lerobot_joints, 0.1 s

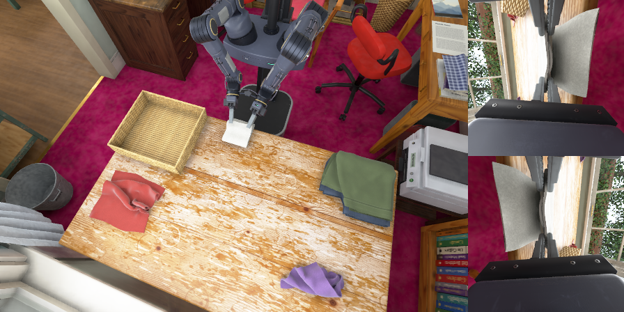R joints -7 75 0 115 5 -68 -110, 524 -50 816, 85 20 -48, 47 8 88, 4. L joints -9 76 -2 114 6 -69 -108, 524 50 816, 86 -19 -48, -47 8 -88, 6. Torso joints 566. Base. Camera 1133 221 1837, -38 -17 -91, -33 94 -4
{"right_j1.pos": -7.3, "right_j2.pos": 75.3, "right_j3.pos": -0.4, "right_j4.pos": 114.5, "right_j5.pos": 4.8, "right_j6.pos": -68.5, "right_j7.pos": -110.0, "right_grip.pos": 4, "left_j1.pos": -9.5, "left_j2.pos": 75.7, "left_j3.pos": -1.9, "left_j4.pos": 114.5, "left_j5.pos": 6.4, "left_j6.pos": -69.1, "left_j7.pos": -108.2, "left_grip.pos": 6, "t1.pos": 566.1, "forward.pos": 0.0, "left.pos": 0.0, "turn_left.pos": 0.0}

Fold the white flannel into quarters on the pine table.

{"right_j1.pos": -6.3, "right_j2.pos": 78.7, "right_j3.pos": -0.3, "right_j4.pos": 115.4, "right_j5.pos": 3.1, "right_j6.pos": -75.1, "right_j7.pos": -110.1, "right_grip.pos": 1, "left_j1.pos": -9.5, "left_j2.pos": 78.8, "left_j3.pos": -2.4, "left_j4.pos": 115.4, "left_j5.pos": 5.7, "left_j6.pos": -74.9, "left_j7.pos": -107.6, "left_grip.pos": 7, "t1.pos": 564.8, "forward.pos": -0.1, "left.pos": 0.0, "turn_left.pos": 0.0}
